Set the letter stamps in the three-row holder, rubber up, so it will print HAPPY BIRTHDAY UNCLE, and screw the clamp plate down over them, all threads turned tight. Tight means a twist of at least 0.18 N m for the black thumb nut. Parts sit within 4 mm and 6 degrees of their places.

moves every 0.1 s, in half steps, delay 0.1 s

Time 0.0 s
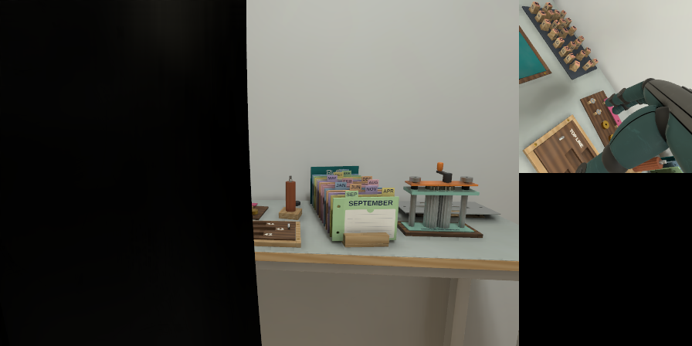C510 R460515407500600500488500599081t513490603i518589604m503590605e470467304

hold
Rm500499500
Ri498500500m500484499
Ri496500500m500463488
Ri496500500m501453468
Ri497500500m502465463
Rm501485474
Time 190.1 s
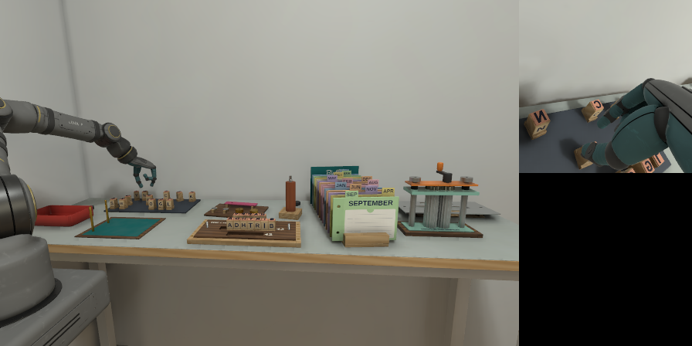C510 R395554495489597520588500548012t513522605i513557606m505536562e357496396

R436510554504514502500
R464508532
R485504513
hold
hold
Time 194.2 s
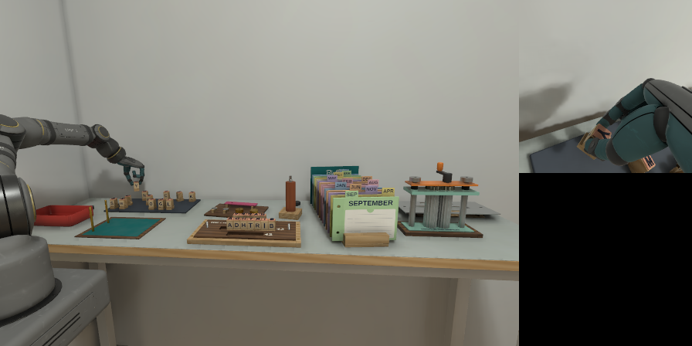C510 R382553505487597522586500550005t513527605i513553605m506537554e357506402

R518492469500430500500
R518498471500428500500
R516500473500426500500
R516498475500426500500
R514496477500426500500
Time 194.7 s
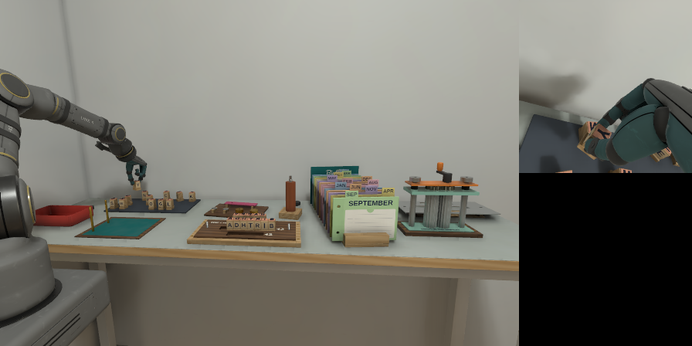C510 R386552498477597512546500589006t513527605i513553605m506538554e370486394

R514496477500426500500
R514500479500426500500
R514504479500424500500e559506518
R514510479500424500500e546516527
R512516479500426502500
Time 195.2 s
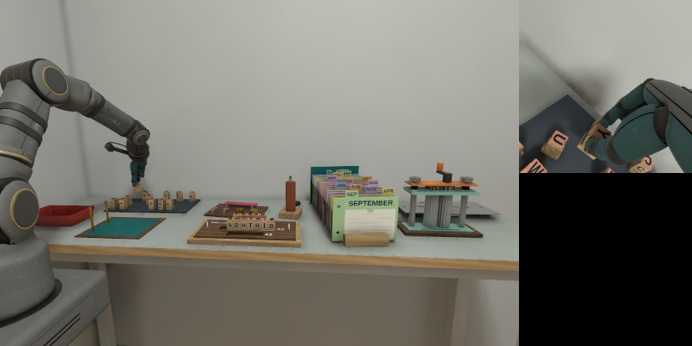C510 R388552492475597497488500599006t513527605i513553605m506538554e390481395

R511526483500426502500
R509536487500432500500
R505542492500450500500
R502544496500472500500
R500530498
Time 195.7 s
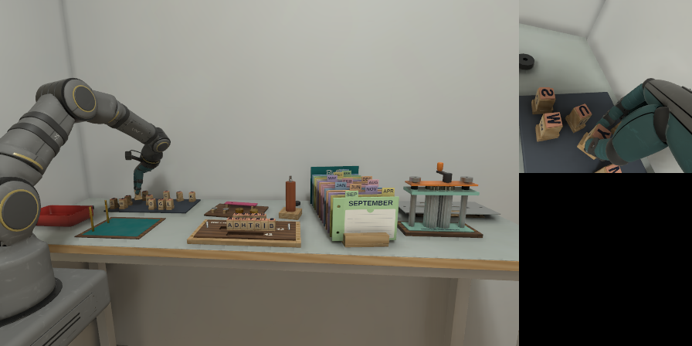C510 R390559488479597485442500581006t513527605i513553605m506538554e398488404

hold
R500502500
hold
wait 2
R502502498502498502500
R504506496504496502500
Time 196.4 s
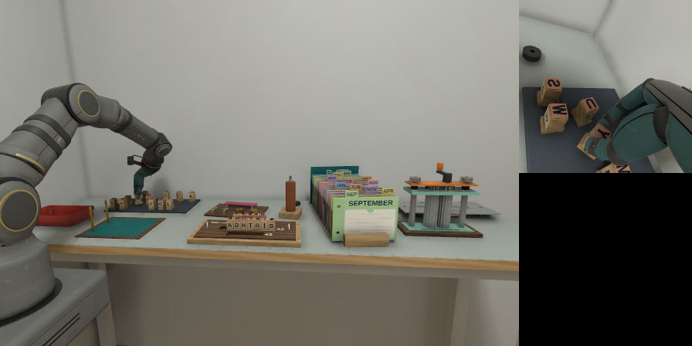C510 R390562488479597485440500580006t513527605i513553605m506538554e399491405

R504508496506494502500
R504506496506494502500
hold
hold
R500500500
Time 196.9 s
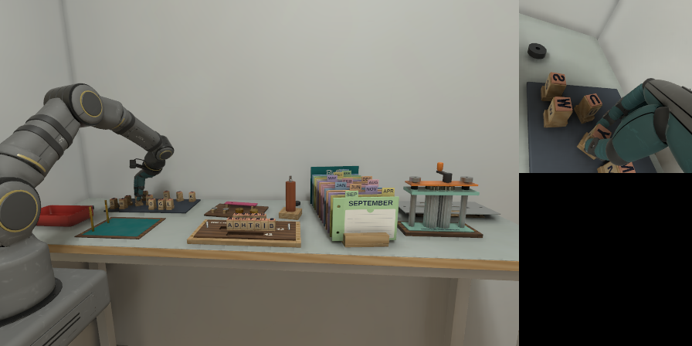C510 R390564488478597487437496577006t513527605i513553605m506538554e401491405

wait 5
R500500500
hold
hold
Rt500504499i501496499
Rt500499500i500499500
Ri500501500
Rt500499500i500502500
Rt500498500i500502500
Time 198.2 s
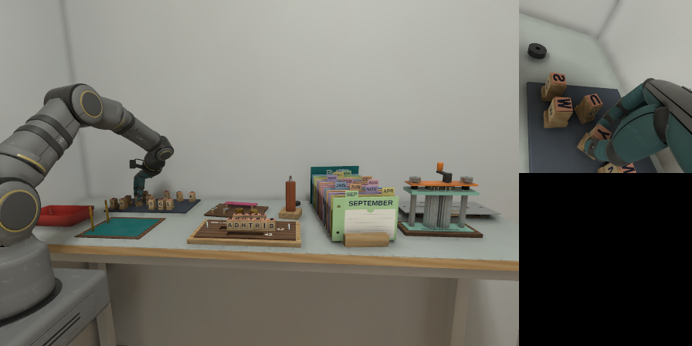C510 R390564488478597487437496577008t513526605i513555606m506538554e401491405

Rt500497500i500503500
Rt500495500i500503500m500500501
Ri500502500m500499504
Rt500498500m500499506
Rm500499506
Ri500499500
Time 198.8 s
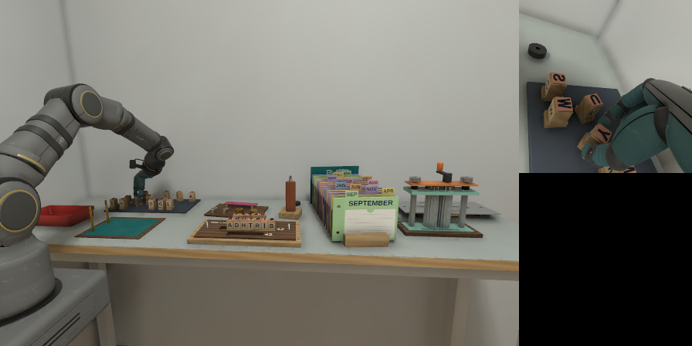C510 R390564488478597487437496577014t513521605i513558606m506536558e401491405

hold
R500498498m500500502
R500496498
R500486500500502500500
R500466500500506500500
R502458500502522498500
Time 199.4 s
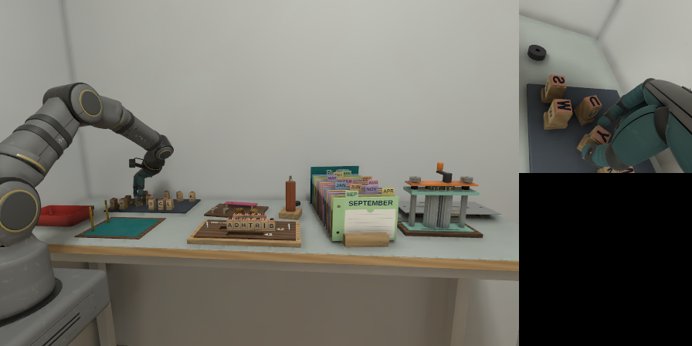C510 R390563488478597488437496578014t513521605i513558606m506536562e400490405

R502466498502544494500
R500478496503564490500
R498484496503572488500
R500488496501574488500
R500490498499574488500
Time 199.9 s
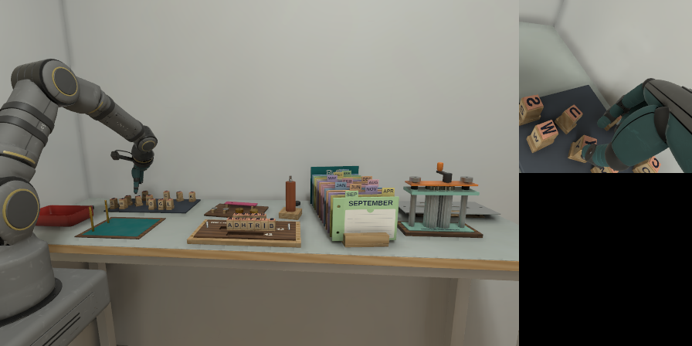C510 R390556487481598498474497596014t513521605i513558606m506536562e395481395

R500490500499574488500
R498490502497574488500e403504479
R500492502497574488500e384524490
R500496504495574488500
R500500504495576488500
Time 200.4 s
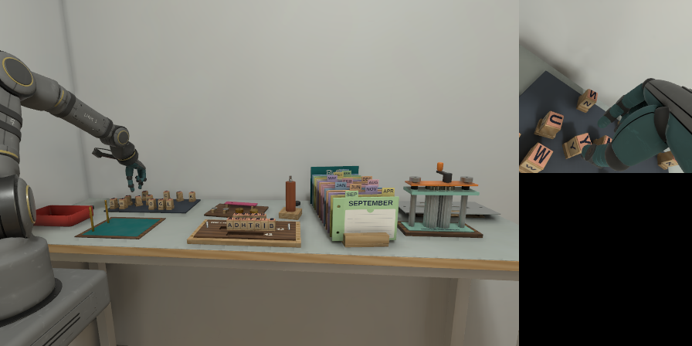C510 R390555488490599504532499595014t513521605i513558606m506536562e377479389

R500504504493576489500
R498508504493570489500
R500510502493558491500
R500510500494540496500
hold
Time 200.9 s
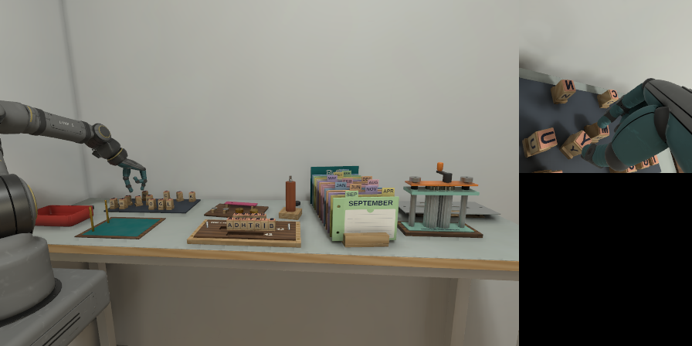C510 R390556488500600501576500565014t513521605i513558606m506536562e355495393

R502502500
hold
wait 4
R504500500
hold
hold
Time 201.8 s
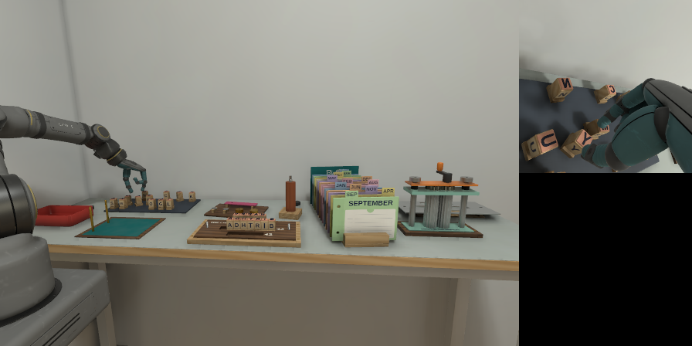C510 R391557488500600500579500561014t513521605i513558606m506536562e354497394

R502498500
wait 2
R502516500
R500532500
R500538500
R500532500
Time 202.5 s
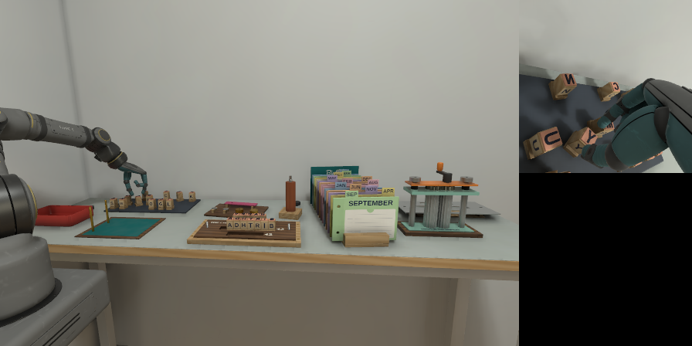C510 R391560488500600500579500561014t513521605i513558606m506536562e354498395

R502518500
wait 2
R502500500
hold
Rt500504500i500496500
Rt500506500i500493500
Rt500506500i500493500
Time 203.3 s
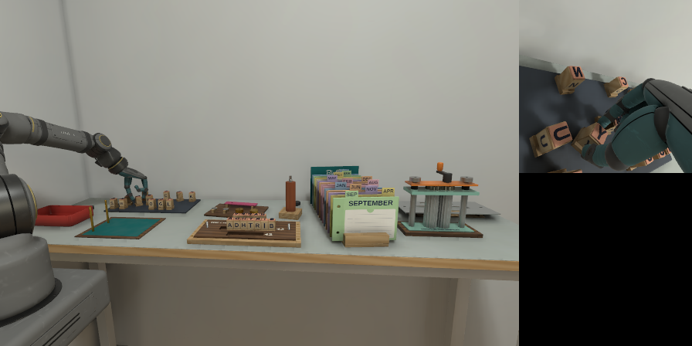C510 R391564488500600500579500561012t513521605i513557606m506536562e353500396

Rt500506500i501493500
Rt500503499i501495499
Rt501507498i502491497m500500498
Rt501508497m500500497
Rt501511497i501490497
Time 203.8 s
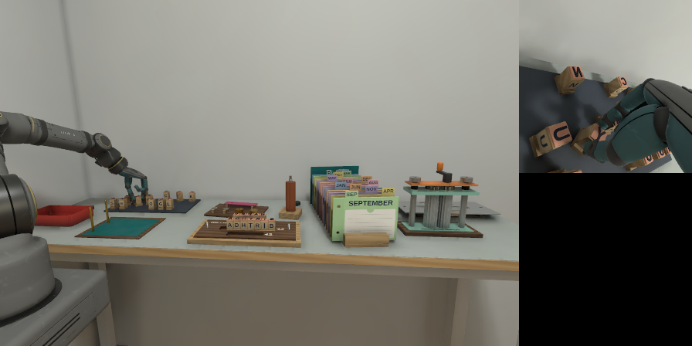C510 R391564488500600500579500561007t513525605i513551606m506536562e353500396

Rm500500497
hold
hold
R502472498m500500497
R508444495
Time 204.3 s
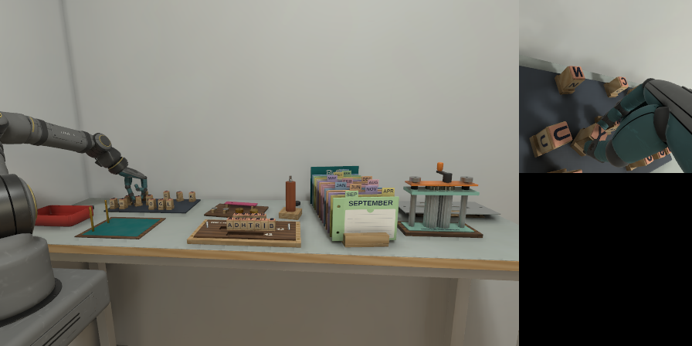C510 R391564488500600500579500561006t513525605i513551606m506536558e353500396

R536434474500494500500
R566446453500488500500m500500498
R587468434498482500500
R595486427498478500500
R600496425500476500500m500501499
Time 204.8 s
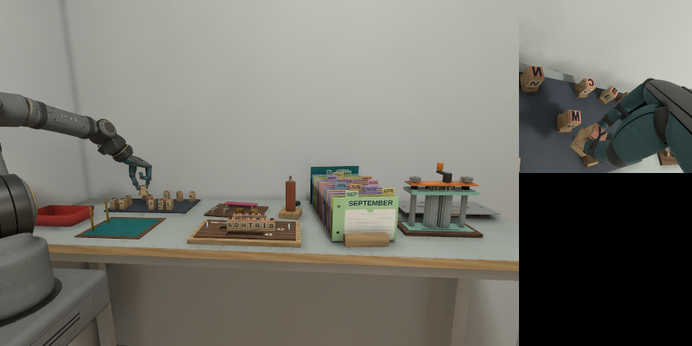C510 R400552481500600500575500566006t513525605i513551606m506537555e358489389

R602500423500474500500
R600502423500472500500
R600502423500470500500
R602500423498468500500
R602500423498468500500
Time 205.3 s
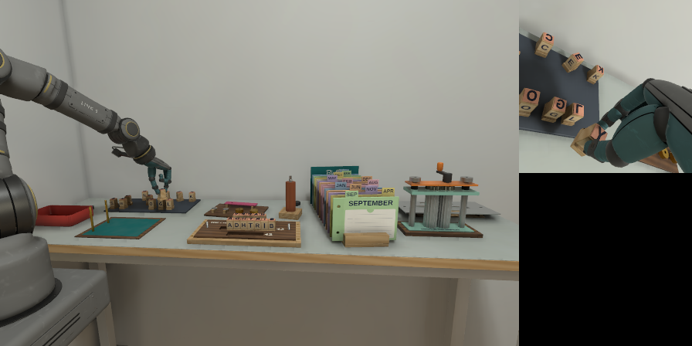C510 R423552463499600500559500581006t513525605i513551606m506537554e378473377

R602498425498468500500
R600498425498468498500
R600498425498468498500
R600500423500470498500
R602500425500470500500
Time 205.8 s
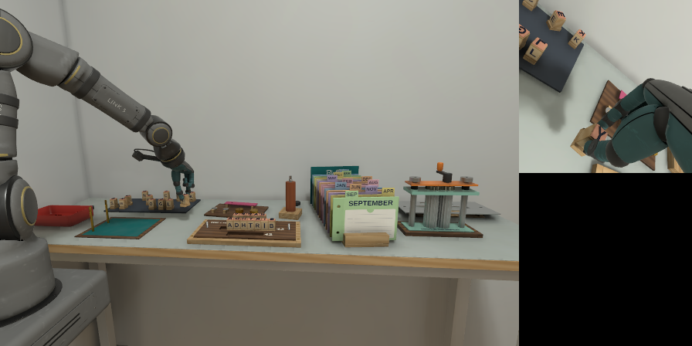C510 R446552445500600499537501593006t513525605i513551606m506537554e397468366

R602500425502472500500
R597506427510476497500e528516552
R587516432520480495500
R562534448526484494500
R536546468526488496500
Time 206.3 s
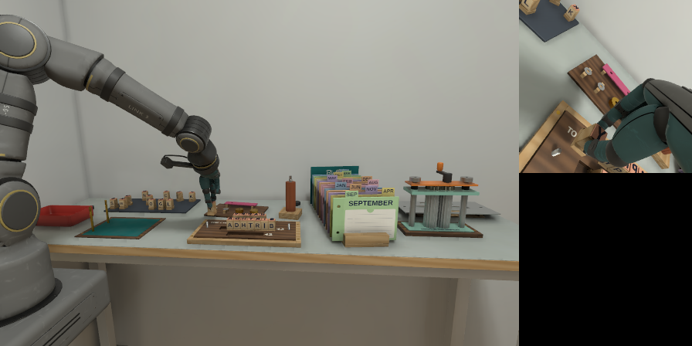C510 R468554428500600505517495598006t513525605i513551606m506537554e403471375

R517536487518494497500
R506518496
hold
hold
hold
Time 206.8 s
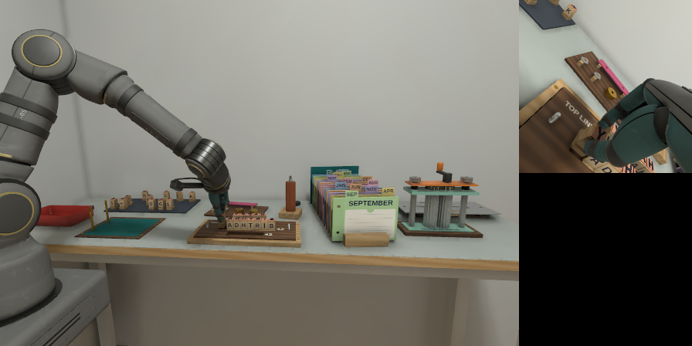C510 R473560425501598518512482598006t513525605i513551606m506537554e409474380

hold
hold
hold
R498500502
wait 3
R506502500502500498500
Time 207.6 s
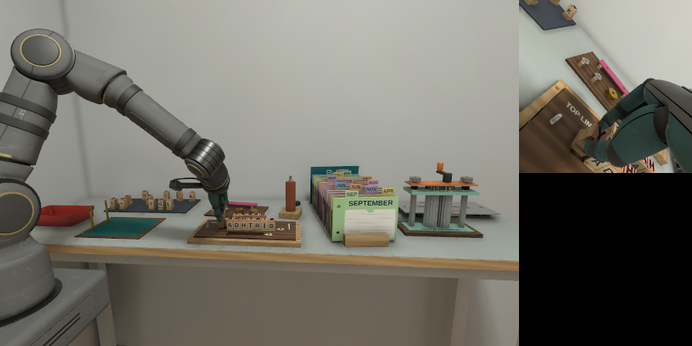C510 R473560425501598518512482598006t513525605i513551606m506537554e409474380

R510504501
R510506501502500500500
R506508498
R504506496498500500500
R502504496492500499500
